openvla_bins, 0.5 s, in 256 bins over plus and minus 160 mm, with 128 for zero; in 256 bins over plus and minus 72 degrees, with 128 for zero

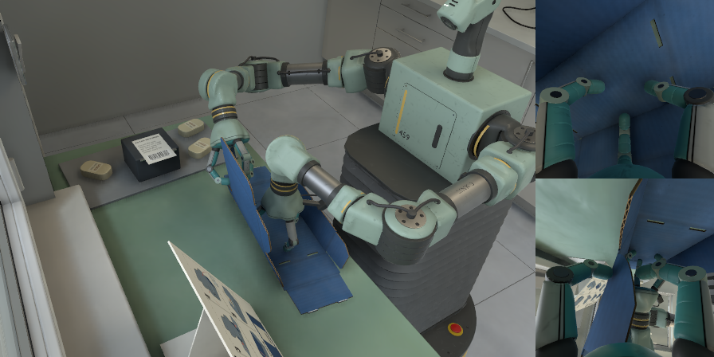R -68 8 1163, 22 97 -8, 97 -22 -4, 37, tips 0 -27 133, 23 13 132, -23 13 132. L 28 135 1147, -4 77 63, 39 60 -70, 62, tips 0 39 141, 34 -20 141, -34 -20 141. Base. Camera 839, 4 -78 -63

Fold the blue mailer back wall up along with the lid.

125 125 131 129 130 127 63 128 130 127 128 128 128 128 128 128 128 128 128 128 128 128 117 128 128 128 128 128 129 127 128 129 128 128 128
